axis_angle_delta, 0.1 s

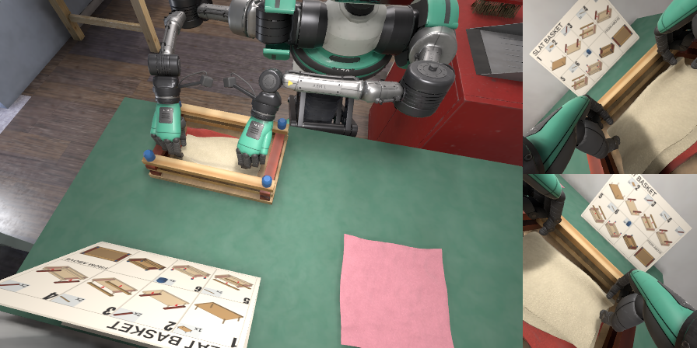R 435 -444 866, 3 1 -100, 100 3 3, 13, tips 15 27 125, 15 66 126, 7 44 74, -10 40 66, -21 39 60. L 458 -249 875, 1 1 -100, -95 31 -1, 13, tips 15 -27 124, 15 -66 126, 6 -44 74, -10 -40 66, -21 -39 59. Base. Camera 845 -183 1511, -48 -4 -88, -10 100 1

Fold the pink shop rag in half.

right position: 0.0 0.0 1.1; gripper: 1.2; thumb: 0.0 0.0 0.0; index: 0.0 0.0 0.0; middle: 0.0 0.0 0.0; ring: 0.0 0.0 0.0; little: 0.0 0.0 0.0
left position: -0.1 0.0 1.2; gripper: 1.2; thumb: 0.0 0.0 0.0; index: 0.0 0.0 0.0; middle: 0.0 0.0 -0.1; ring: 0.0 0.0 0.0; little: 0.0 0.0 0.0
base: 0.0 0.0 0.0
